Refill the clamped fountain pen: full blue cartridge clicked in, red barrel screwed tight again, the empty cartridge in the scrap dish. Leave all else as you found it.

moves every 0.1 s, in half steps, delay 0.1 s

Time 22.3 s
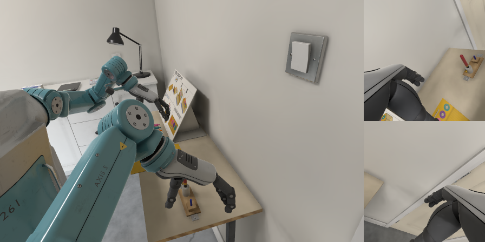C528 R506587329500600500600500495096t515488623i521606624m504606625e458558263 L467591435500600500400500505096t515512623i521394624m504394625e396584474

hold
R500494500e499504504 L500494500
R498480499e494508511 L498480499e500486500
R497464501e490502516 L498464499501500498500e498470499
R497452501501500498500e487490519 L497454501e497454501
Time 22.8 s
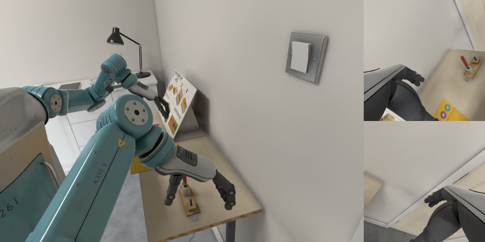C528 R506584329500600500600500496096t515488623i521606624m504606625e457559264 L467588435500600500400500505096t515512623i521394624m504394625e396582474

R498444499e486484521 L497446501e499444504
R500450500e487480519 L500450500e499444504
R501460498e488476515 L502458501e495450502
R502464501e488476515 L502462501e496454501
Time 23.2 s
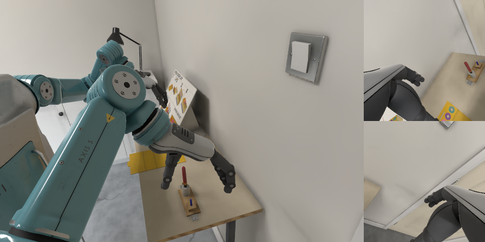C528 R505573329501600500600499495096t515488623i521606624m504606625e455556268 L466577435501600501400501505096t515512623i521394624m504394625e395571474

R502462501e488478517 L501462498e496454501
R500464500e487480519 L501462498e496454501
R500468500e485484518 L500468500e494458500
R502482501499500502500e487494519 L502480501e492470497
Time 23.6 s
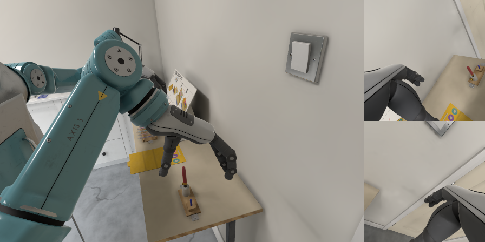C528 R506565329501600500600499495096t515488623i521606624m504606625e452551271 L467569435501600501400501505096t515512623i521394624m504394625e394560475

R502496501e492508516 L502494501499500502500e496488499
hold
hold
hold
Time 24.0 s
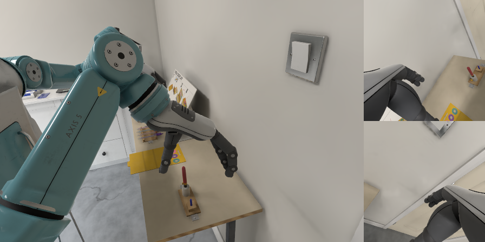C528 R506564329499600500600501495096t515488623i521606624m504606625e450551274 L467567435500600500400500505096t515512623i521394624m504394625e394557474

hold
R487514489501494498500e493508472
R473532474501486498500e485518442
R459548460501480498500e474534425
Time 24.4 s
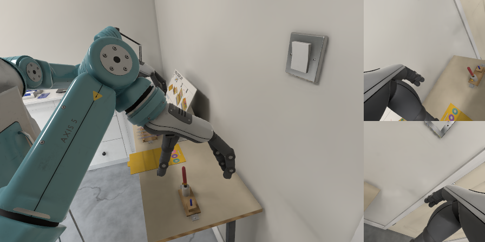C528 R504566327501600500600499499096t515488623i521606624m504606625e449552272 L467567435500600500400500505096t515512623i521394624m504394625e394556475

R450556455501476498500e462546421
R447562452501474498500e451550417
R447562452501474496500e443546416
R446562449501474496500e435542420
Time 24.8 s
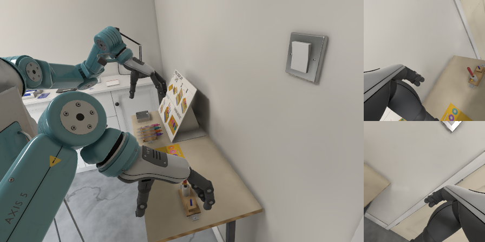C528 R495576319503600501599497514096t515488623i521606624m504606625e441561255 L467567435500600500400500505096t515512623i521394624m504394625e394556474

R446562449501474498500e427542425
R445564451501472498500
R447564452501472498500
R449560452501476498500
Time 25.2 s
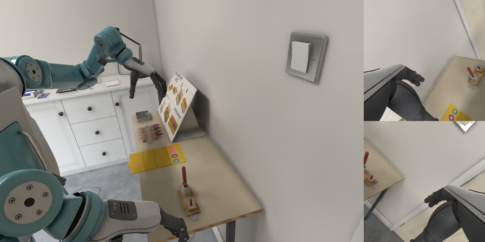C528 R481592307505600502593494537096t515488623i521606624m504606625e425569238 L467567435500600500400500505096t515512623i521394624m504394625e394556474

R452556455501478498500
R461544465501480498500
R473532474501486498500
R486516486500494500500
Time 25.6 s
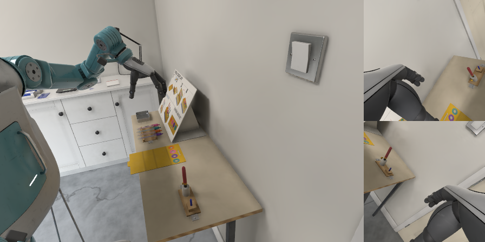C528 R472603299507600504586492551096t515488623i521606624m504606625e409569225 L467567435500600500400500505096t515512623i521394624m504394625e394556474

R495506496
hold
hold
hold
B503506503
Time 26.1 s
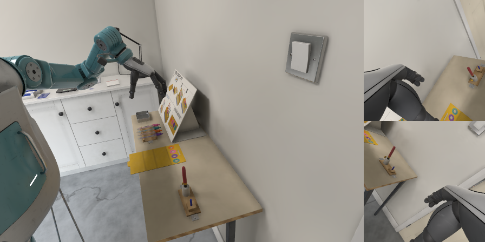C528 R471604298507600504585492552096t515488623i521606624m504606625e406568223 L467567435500600500400500505096t515512623i521394624m504394625e394556475

B507517507
B512530512
B517540517
B520548520
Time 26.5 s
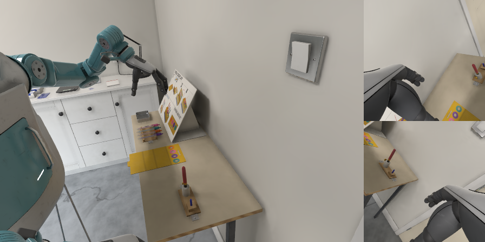C528 R475604306507600504584492554096t515488623i521606624m504606625e411568231 L468567443500600501400500503096t515512623i521394624m504394625e394556482

B522553522
B523556524
B523555524
B522552522
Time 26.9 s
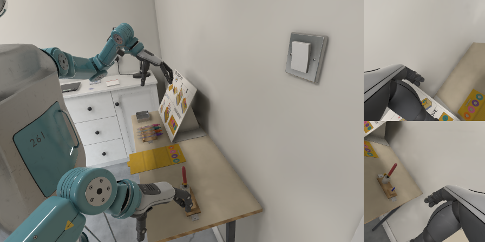C528 R488604337506600504580492560096t515488623i521606624m504606625e430568258 L472567474500600500400500496096t515512623i521394624m504394625e395556507

B519547520
B516539517
B512529512
B507517507
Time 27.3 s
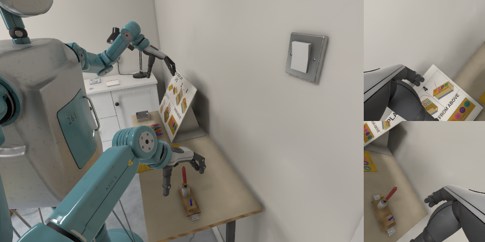C528 R497604364506600504576492564096t515488623i521606624m504606625e445568283 L473567499500600500400500490096t515512623i521394624m504394625e394556529

B503506503
hold
hold
hold
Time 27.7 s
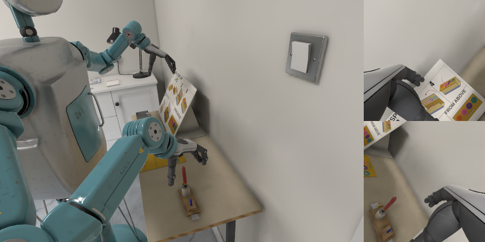C528 R499604372506600505575492565096t515488623i521606624m504606625e448568288 L473567507500600500401500488096t515512623i521394624m504394625e394556534

hold
hold
hold
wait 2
Ri501500500m501500500
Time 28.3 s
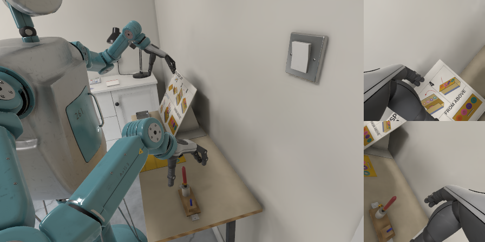C528 R499604372506600505575492565096t515488623i521606624m504606625e448568288 L473567507500600500401500488096t515512623i521394624m504394625e394556534

Ri502500500m502500500
hold
Ri502500500
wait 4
Li499500500m500508500
Li497500500m500530494
Li495500500m501553474
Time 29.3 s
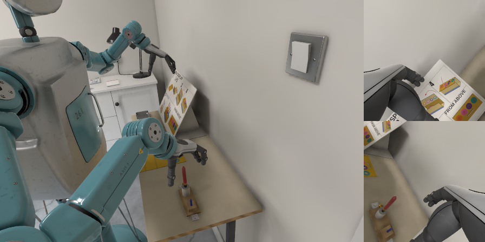C528 R499604372506600505575492565096t515488623i524605624m506606625e448568288 L473567507500600500401500488096t515512623i521394624m504398625e394556534

Li495500500m502553453
Lm502532456
Lm501511474
Lm501502491
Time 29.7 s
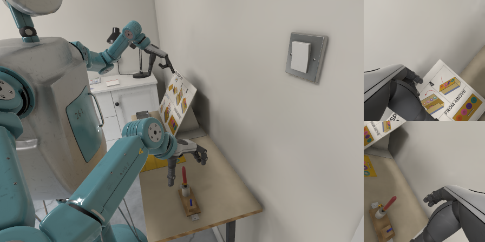C528 R499604372506600505575492565096t515488623i524605624m506606625e448568288 L473567507500600500401500488072t515512623i516395624m506455579e394556534

Lm500501497
hold
hold
hold
R497502508500506500500t500501500i500496501m500498500 L501506490500502500500t500498501i500506502
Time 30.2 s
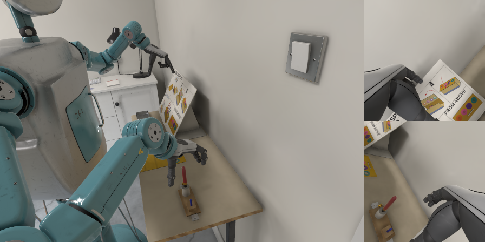C528 R499604372506600505575492565096t515488623i524605624m506606625e448568288 L473567507500600500401500488072t515512623i515395624m506457574e394556534

R497504516500514500500t500507501i500490501m500493500 L503514480500506500500t500493502i500513502
R497504520500520500500t500512501i500486501m500488500 L503518473501508498500t500488501i500516498
R496504524500522500500t500515501i500488500m500488500 L504520470499510497500t500488501i500512496
R494506530500526500500t500513500i500489500m500488500 L504524463498510499500t500490500i500509490
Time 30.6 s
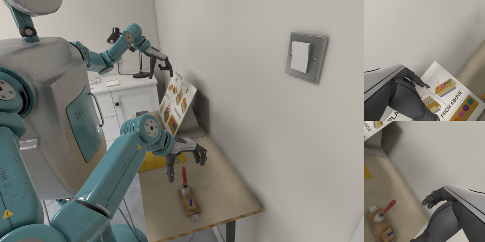C528 R499605376506600504582492557084t515497624i524593626m506598625e449571292 L473570503500600501400500493057t515505624i515410625m506457574e394557534

R492508533500530500500t500512500i500489500m500488500 L505528457499512497500i500510484
R494508536500532500500t500513500i500489500m501488500 L505530455501514498500i501511487
R493508538500534500500t500513500i500489500m501488500 L505530455499514497500t500500498i501510492
R493508538500534500500t500511500i500488500m500488500 L507528456499512497500t500496494i501510498
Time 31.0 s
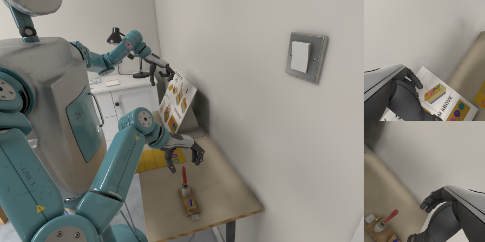C528 R497606383507600503593492537055t515512624i524580626m506583625e452580302 L474576493501600500400501502042t515496625i516423609m506457574e395558533

R492508535498534499500t500510500i500488500m500488500 L505530455498512499500t501491486i501506499
R492510533498534499500t500509500i500494500m500489500 L506530453499514497500t501488483i501505500
R493512532500532500500t500507500i500495500m500495500 L506530453499514497500t501490486i501505500
R496516524500528500500t500503500m500496500 L505530455499514497500t500491493
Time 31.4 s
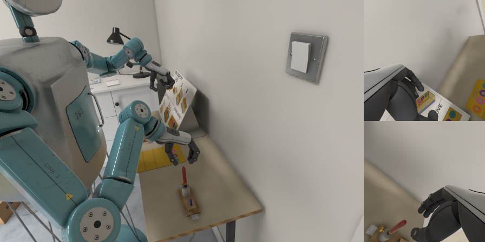C528 R496608390508600501599492512030t515524624i524568626m507569625e455587318 L475583483503600499401503512027t516485611i517431608m506457574e398561532

R497520516500526500500t500502499i500497499m500498499 L505530455501514498500t501491498
R497520509500522500500t501511497i499493498m500493498e499510527 L505530455501512498500
R498520506500516500500t500503499i500498499m500498499 L507528456499512497500t500495498i501506497m500500499
R501518503500514500500t501508498i499496499m500496499 L507530456498514499500t500500499i499500500m500499500
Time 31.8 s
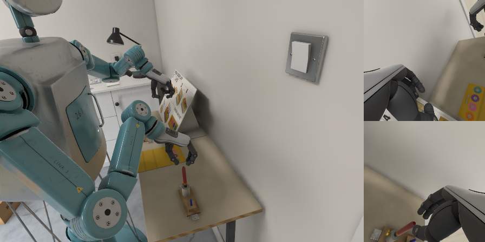C528 R495612394508600500599492493018t516531623i523563624m507564624e454591327 L476589474504600499402504522015t517476607i518435608m506457574e403568528

R499518502500512500500t499495502i500504501m500503501 L505530455498514499500t500497500i499499500
R499516502500510500500 L505530455499512497500t500496499i500502499
R500516500500510500500i501504501 L506530453501512498500t501488496i502511495m500500497
R500518500500512500500 L506530453501514498500t500499500i500499500m500501500
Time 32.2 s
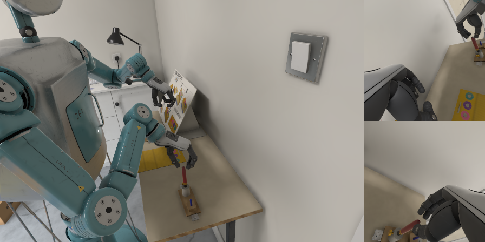C528 R495616394507600499599493485022t515529624i523566625m507566625e453593330 L478596464505600498405505531011t517472606i518437607m506456574e406575523

R500518500500512500500 L505528455499514497500i499495502
R500516500500510500500 L506528460499512497500m500500502
R502516501500510500500 L505526462499510497500t500502501
R502516501500512500500 L504522465498510499500
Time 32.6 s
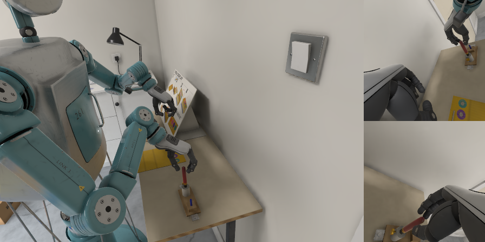C528 R495620394507600498597493477024t515527625i524566625m507566625e451594332 L479602455506600497408506539010t517471606i518435607m506457574e410581518

R500516500500512500500 L504518472500508500500
R499514502500510500500 L504516478501508498500
R500512500500508500500 L502512482
R500508500 L500508489500502500500
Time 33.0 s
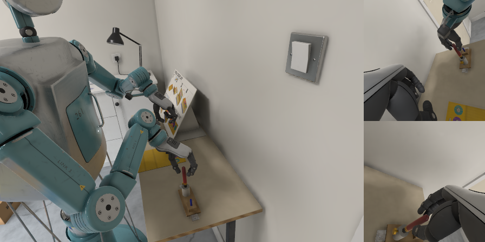C528 R496623394507600498595493468024t515527625i524566625m507566625e450596334 L480606448507600497411507546011t517472606i517434608m506456574e411585514

L499502496
hold
hold
R498498499t500505500i500498500m500498500
R498498499498498499500t500507500i500495500m500496500
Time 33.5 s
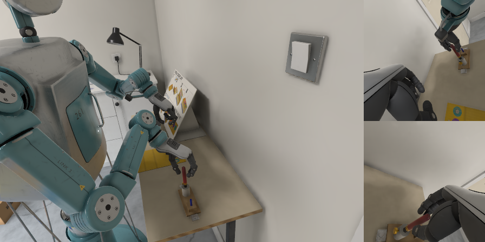C528 R496624394507600498594493467024t515527625i524566625m507566625e449596335 L479607447507600497412507546011t517472606i517434608m506456574e412586513

R498498499498496499500m500496500
R500498500500494500500t500506499i500495500m500496500
R500500500500492500500t500505500i500495500m500496500
R500500500500482500500t500505500i500495500m500496500
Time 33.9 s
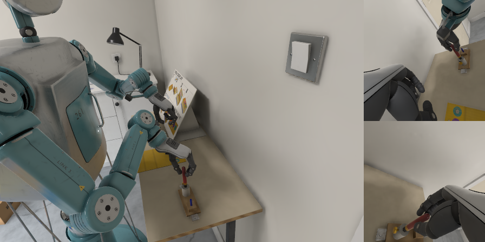C528 R495624394507600497595492471012t515535624i524561625m507562625e449596334 L479607447507600497412507546011t517472606i517434608m506456574e412586513

R501500498500454500500t500499500i500495500m500495500e510482442
R501500496500422500500i500495500m500495500
R501502496500400500500i500494500m500501500
R501502498501386503500t500508498i499498499m500500499e521430387
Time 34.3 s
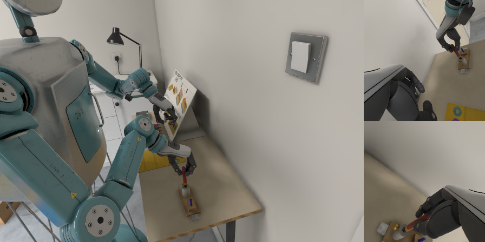C528 R495624394508600500599492513008t516534625i524556626m507557625e451592323 L479607447507600497412507546011t517472606i517434608m506456574e412586513

R499500497501382503500t501517495i498495497m500497498
R499500496501384503500t502522492i497492496m499491496
R503498497501396503500t501521492i497490496m499490496
R504496499504410501500t500519493i498490496m499490495
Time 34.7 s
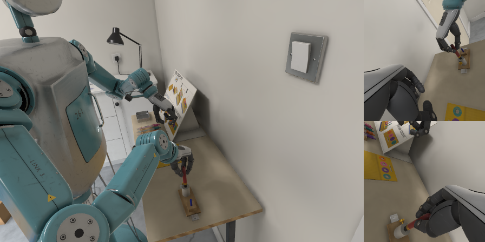C528 R495624393504600504555494583003t517539624i524556625m506558625e456576303 L479607447507600497412507546011t517472606i517434608m506456574e412586513

R504498499502418501500t498518493i498489495
R504496501502420501500m500492496
R504496501502420501500t494516493
R503496503502414501500
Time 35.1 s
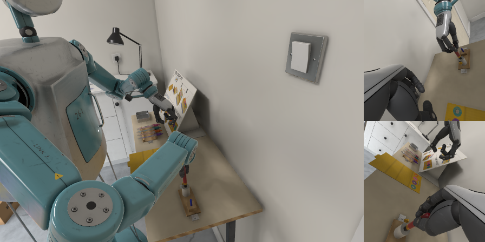C528 R496624393500600507498493600001t521540624i524555625m505556624e465565303 L479607447507600497412507546011t517472606i517434608m506456574e412586513

R503496503500400500500t497518492i497491496
R504496506500386500500
R502496507499382502500
R502496507499382502500
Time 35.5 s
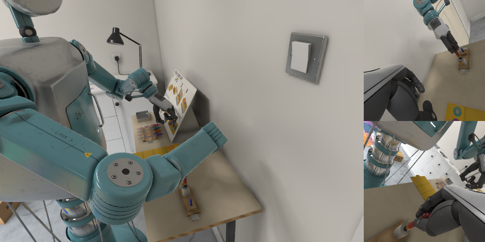C528 R496624393495600505429493570001t520540624i524556625m505557625e474565319 L479607447507600497412507546011t517472606i517434608m506456574e412586513

R500496506498380499500e526470636
R497494508498380499500
R497494508498382499500
R496494505498396499500
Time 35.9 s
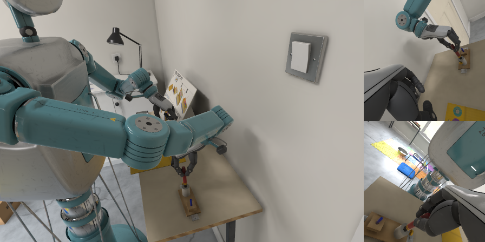C528 R497624394493600500401493490001t520540624i524556625m505557625e480560347 L480607447507600497412507546011t517472606i517434608m506456574e412586513

R496494505498440499500
R497494503497480501500
hold
R497494501498498499500
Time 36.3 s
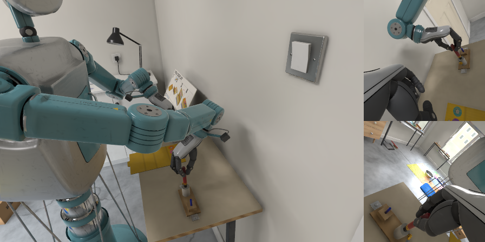C528 R497624394493600497411493455001t520540624i524556625m505557625e479558358 L480607447507600497412507546011t517472606i517434608m506456574e412586513

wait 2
Rt498512496i499494498m500495498
R496496501t500503499i500499499m500499499
R496496501498502499500t500499500i500501500m500501500
Rt500499500i500502500m500502500
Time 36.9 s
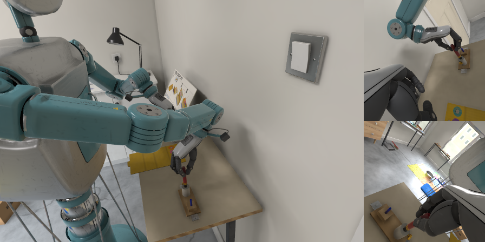C528 R497624394493600497411493454002t520539624i524556625m505557625e479558358 L480607447507600497412507546011t517472606i517434608m506456574e412586513

R497496501498508499500t499499499i499502500m500503500
R498498499500520500500t499499499i500502500m500503500
R500500500500550500500t498495500i500505500m500505500e506502466
R501500498500582500500t496493500i500506500m501504500
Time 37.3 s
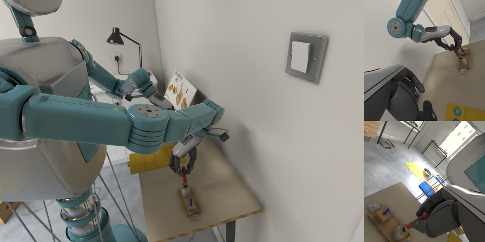C528 R496623394493600497408493461008t521536624i524559625m505559625e479558357 L479607447507600497412507546011t517472606i517434608m506456574e412586513

R501500496500602500500t494492500i500504500
R500500494500612500500t496496500e493522381
R499500496500618500500t498499500
R497500497500618500500
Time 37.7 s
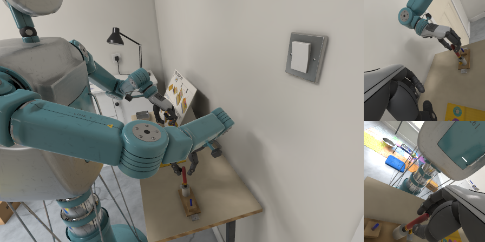C528 R496624394494600502405493530020t516529624i524564625m506563625e479562338 L480607447507600497412507546011t517472606i517434608m506456574e412586513

R497500497500618500500e457514370
R499500496501616498500
R497502497503606499500
R496500499503594499500
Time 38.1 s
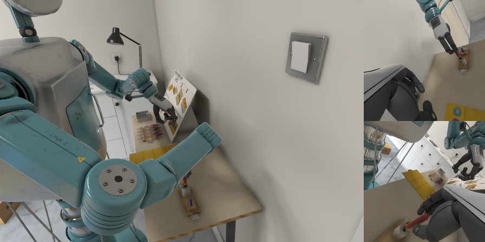C528 R496623393497600505453495588020t515529624i524564625m506563625e471564312 L479607447507600497412507546011t517472606i517434608m506456574e412586513

R496500501503588499500e455524454
R495500502502588501500e438564476
R497500503502590501500e436578496
R499500502501598498500
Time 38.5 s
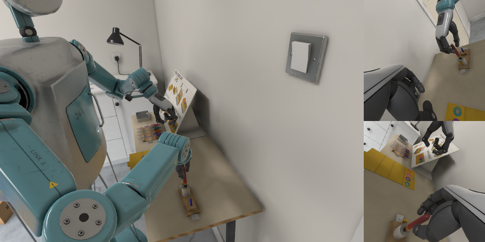C528 R495624393502600506529494596020t515529624i524564625m506563625e460571302 L479607447507600497412507546011t517472606i517434608m506456574e412586513

R499500502499610497500
R501500503499618497500
R501500503501620498500
R501500503501620498500
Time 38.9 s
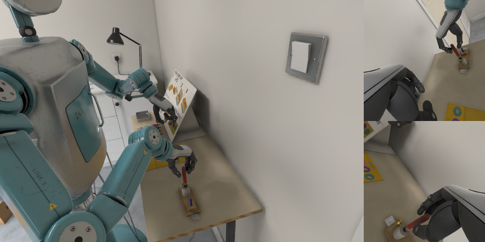C528 R495624394506600503588493547020t515529624i524564625m506563625e449588311 L479607447507600497412507546011t517472606i517434608m506456574e412586513

R499500502498618499500e482548636
R497500503497584501500
R495500502496536501500
hold
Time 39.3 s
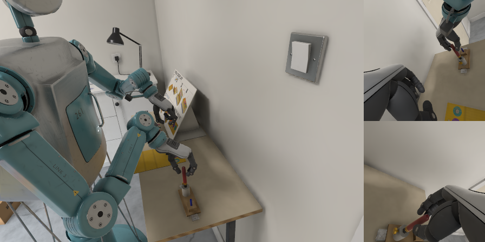C528 R496623394508600499595492471020t515529624i524564625m506563625e445598335 L479607447507600497412507546011t517472606i517434608m506456574e412586513

hold
R502504501
R502506501t500504500i500496500m500496500
R500504500502498501500
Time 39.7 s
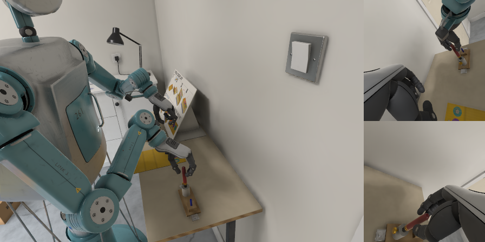C528 R495623394507600497594492468020t515529624i524564625m506563625e445598337 L479607447507600497412507546011t517472606i517434608m506456574e412586513

R500500500502494501500i500496500
R500500500500490500500t500503500i500496500m500496500
R500500500500482500500t500503500i500496500m500496500
R501500498499454502500i500495500
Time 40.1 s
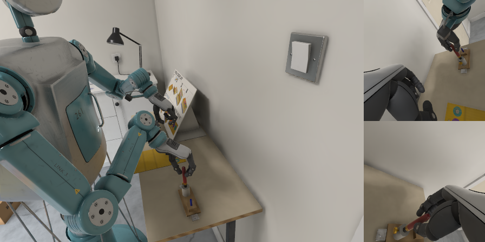C528 R495624394507600498596492472011t515533624i524560625m506559625e445598335 L479607447507600497412507546011t517472606i517434608m506456574e412586513

R501500498499422502500t500503500i500495500m500501500e516472408
R501500498500400500500t500498500i500497500
R499502497502388501500t500503499i499499499m500499499
R499502497501382503500t500508498i499498499m500496499e537418396
